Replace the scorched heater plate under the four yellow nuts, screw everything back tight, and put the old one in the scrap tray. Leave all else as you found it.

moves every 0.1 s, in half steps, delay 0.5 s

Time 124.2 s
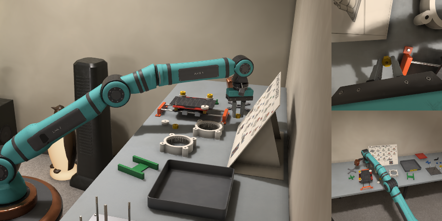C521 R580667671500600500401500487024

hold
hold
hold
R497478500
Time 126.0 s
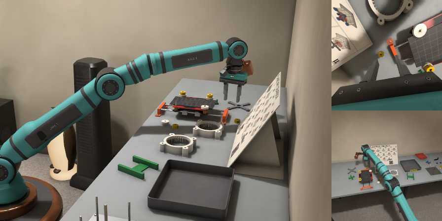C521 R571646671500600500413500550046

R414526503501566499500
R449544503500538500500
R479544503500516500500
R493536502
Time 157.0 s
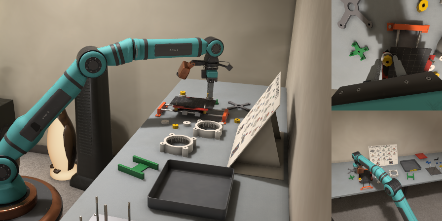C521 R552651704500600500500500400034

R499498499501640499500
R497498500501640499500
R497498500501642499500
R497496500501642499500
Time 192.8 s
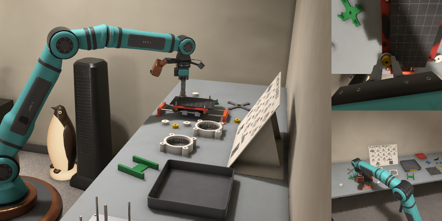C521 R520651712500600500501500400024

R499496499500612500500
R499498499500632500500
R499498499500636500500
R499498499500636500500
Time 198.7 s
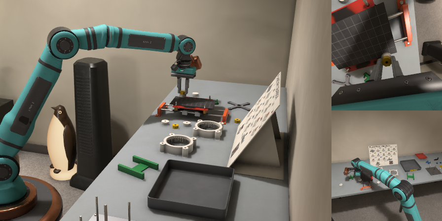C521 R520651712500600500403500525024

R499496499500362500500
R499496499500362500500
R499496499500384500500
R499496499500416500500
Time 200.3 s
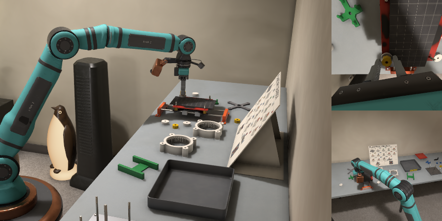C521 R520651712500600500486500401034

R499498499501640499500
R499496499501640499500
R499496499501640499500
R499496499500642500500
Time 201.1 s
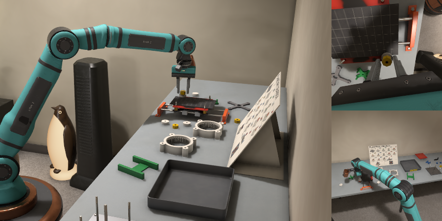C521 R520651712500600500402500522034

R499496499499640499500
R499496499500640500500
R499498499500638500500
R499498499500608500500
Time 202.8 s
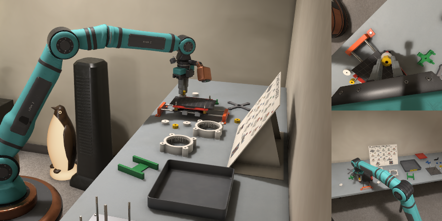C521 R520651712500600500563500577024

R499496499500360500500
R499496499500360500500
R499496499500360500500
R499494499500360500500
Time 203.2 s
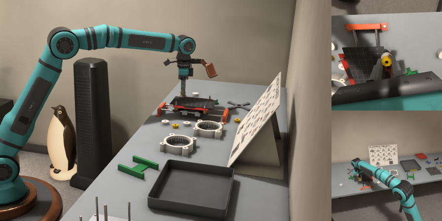C521 R520651712500600500497500600024

R499494499500360500500
R499494499500360500500
R499494499500360500500
R499494499500360500500
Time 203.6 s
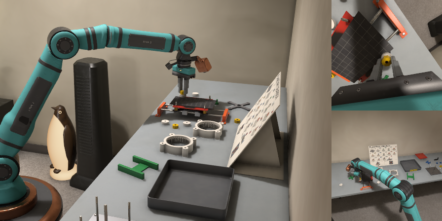C521 R520651712500600500424500565024

R499494499500358500500
R499494499500358500500
R499494499500358500500
R500494497500366500500
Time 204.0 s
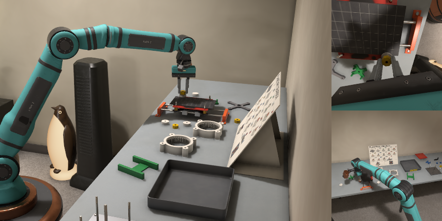C521 R520651712500600500401500488024

R500494497500396500500
R499496499500432500500
R499492499500468500500
R499486499
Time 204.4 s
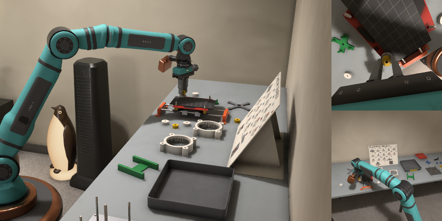C521 R520651712500600500443500418024

R499484499500496500500
hold
hold
hold
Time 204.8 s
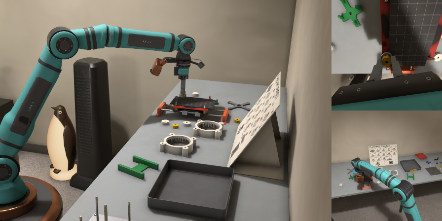C521 R520651712500600501498501400024

hold
hold
R499498499
hold
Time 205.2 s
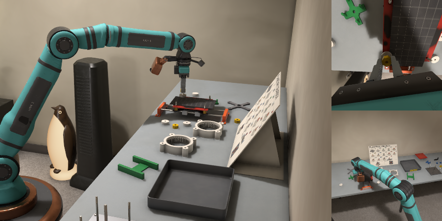C521 R520649712500600500501500400024

hold
R496490496500506500500
R491482489500512500500
R474478463500522500500
R457480434500530500500
R438486404500534500500
R428490389500536500500
R422496381500536500500
R420498379500536500500
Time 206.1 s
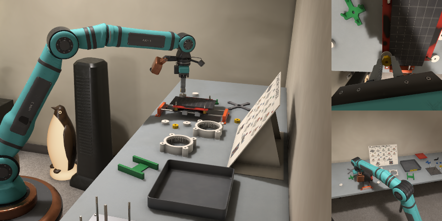C521 R520648712500600500498500400024

R420498379499534501500
R420496379499534501500
R420496379499536501500
R422500381500536500500
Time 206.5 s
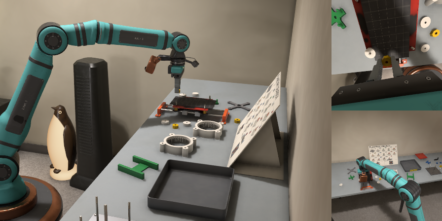C521 R511646699500600500480500402024

R431518397500536500500
R445544418500534500500
R466578451499532501500
R483602477497528500500
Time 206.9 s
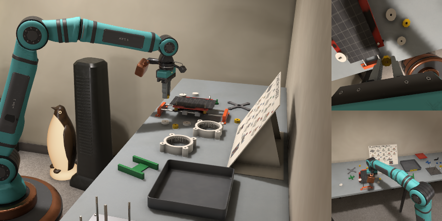C521 R498646678500600500460500408024

R494604495497520500500
R497592500
R497562500
R497538500
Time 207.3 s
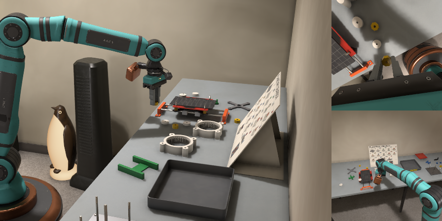C521 R486649660500600501442501419024

hold
R499504501500500500515
hold
hold
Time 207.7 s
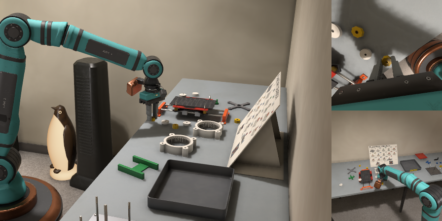C521 R484666657500600499431499427024

hold
R499496499
hold
hold
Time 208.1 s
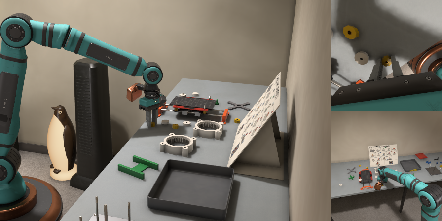C521 R484671657500600500431500427030

R497476500
R499452501501502499500
R499414501501510499500
R500388503500522500500
R508382515500538500500
R520394534500550500507
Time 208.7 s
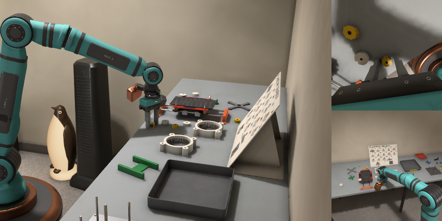C521 R484671657500600500431500427039

R542430567500558500500
R562464596500562500500
R574488618500562500500
R580498626500562500500
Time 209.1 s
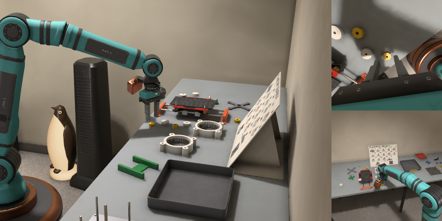C521 R485660657500600500428500431039

R579498628501562499500
R579500628501562499500
R579500628501562499500
R580502626501562499500
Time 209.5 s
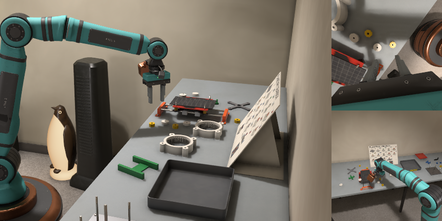C521 R490645666500600500410500457046

R574506618501556499500
R565516601501550499500
R543532569501534499500
R523544537
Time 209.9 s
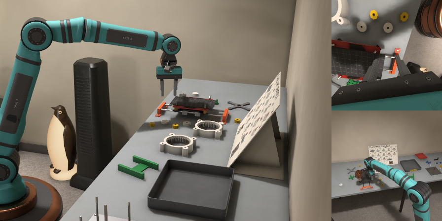C521 R504645687500600499400500492046

R506542511501506499500
R500530503
hold
R499506499500500500481
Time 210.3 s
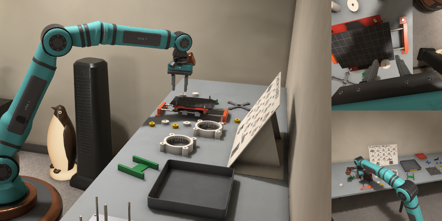C521 R517646708500600500404500526046

hold
hold
hold
hold
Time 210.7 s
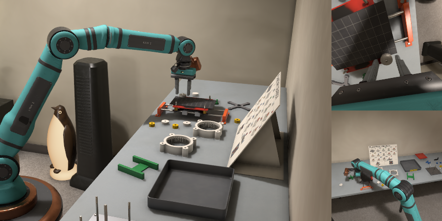C521 R520653712500600500406500534046

R499498499500500500493
R499498499500500500504
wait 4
R499488499500510500500
R499476499500522500500
R497458497500538500500
R493448493500550500500
R477452474500558500500
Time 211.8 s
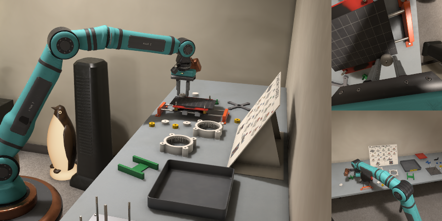C521 R520654713500600500406500534033

R456460450500562500500
R432476423500562500500
R416488402500562500500
R407496392500562500500
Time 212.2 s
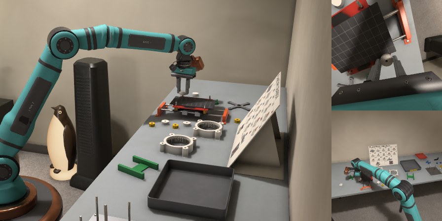C521 R520651712500600500412500547033

R404498389500564500500
R404496389500564500500
R405500390499562499500
R416516402497562500500
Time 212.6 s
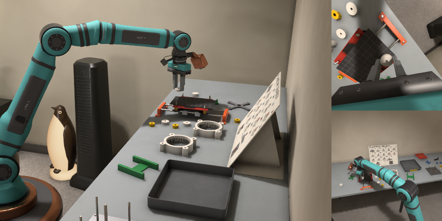C521 R513645704500600500435500576033

R429538420497560500500
R455574451499558501500
R477602474500550500500
R493608493500534500500
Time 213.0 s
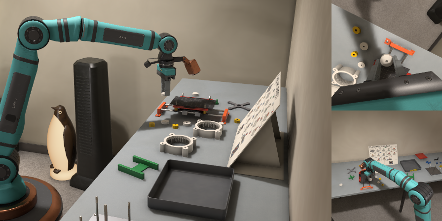C521 R497645685500600501467499594033

R499596499500520500500
R499564501
R497538500
R497516500
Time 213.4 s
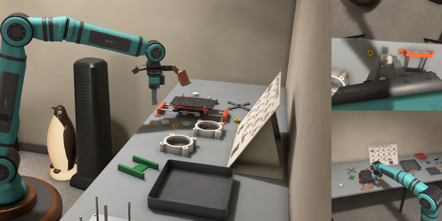C521 R486652672500600500502500600033

R497504500500498500513
R500500500
hold
R500498500
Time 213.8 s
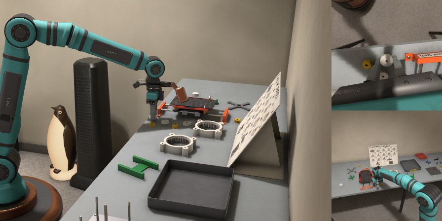C521 R486668672500600500515500599033

hold
hold
R497478500
R499458501499500499500
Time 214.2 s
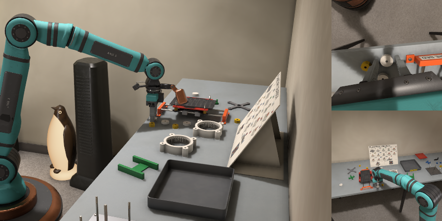C521 R486670672500600500514500599046

R502434507490496496500
R505428515480492493470
R513442533458482487500
R520464550440474483500
R526482564425466478500
R531488571418464474500
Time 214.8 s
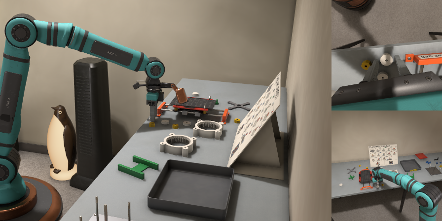C521 R486667672500600500514500599046

R531486571416462473500
R531484573416462473500
R532482575415462475500
R532480578415462475500
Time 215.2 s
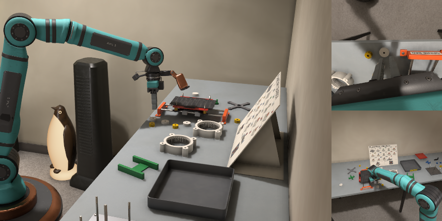C521 R487658676507598481506519598016

R532480580415462475500
R532478580418462474500
R531484579422464476500
R530490568428468478500
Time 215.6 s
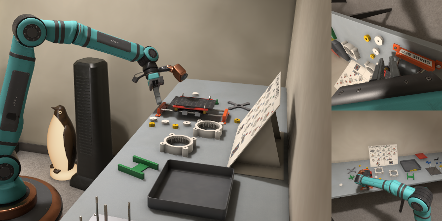C521 R493656689529576442493562578016

R530508541447478484500
R529522510467486489500
R526524486486494495500
R520516478
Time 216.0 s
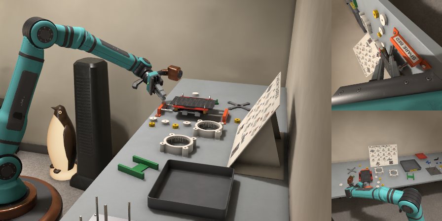C521 R498653703553536423492592537016

hold
hold
hold
hold
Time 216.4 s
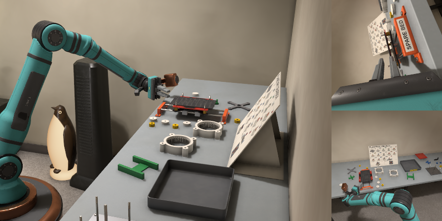C521 R504653712567503426499600503016

hold
hold
R500496494
hold
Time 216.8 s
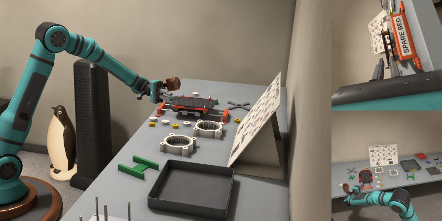C521 R506656710568501426500600501016

hold
R500498497
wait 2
R505498491
R512496484
R521496473
R525496469
R523498472
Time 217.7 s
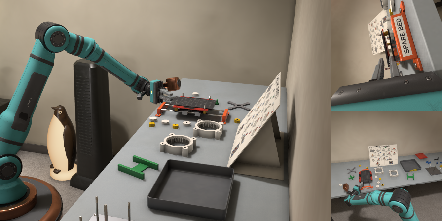C521 R507656709568501426499600501016

R516498479
R509498487
hold
hold
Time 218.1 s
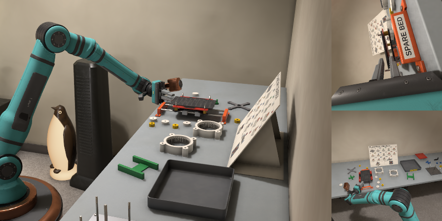C521 R509656707567501426500600501016

hold
R497496497500500500484
hold
hold
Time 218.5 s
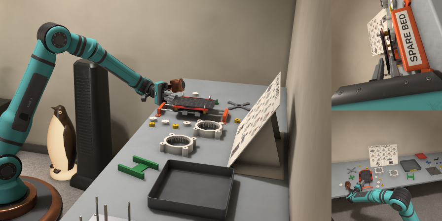C521 R512656703568501426499600501016

hold
R499492499
R499484499
R499470499
R499456499
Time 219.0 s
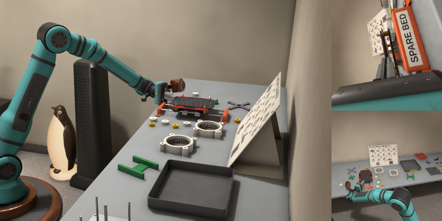C521 R512656703568501426499600501003

R499452499
R499458499
R500470497
R500482497
R500490497497500497500
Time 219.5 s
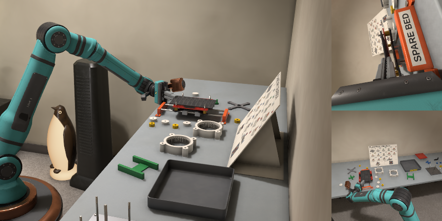C521 R512654703567501426499600501003

hold
hold
hold
R488496519
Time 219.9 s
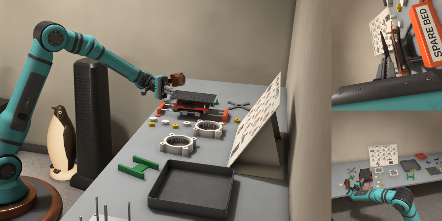C521 R512647703567502426499600501003

R475494545
R456494584
R444496613
R436496631
